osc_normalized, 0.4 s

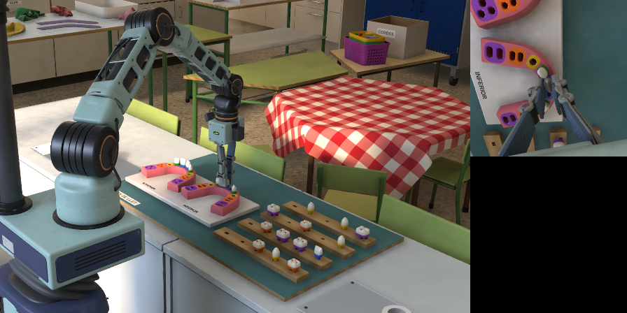R 590 192 78, 0 0 -100, 98 20 0, 13. Base. Camera -650 -1184 882, 63 68 -37, 74 -67 2

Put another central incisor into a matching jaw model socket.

[0.000, 0.000, 0.003, 0.000, 0.000, 0.000, 0.67, 0.000, 0.000, 0.000]
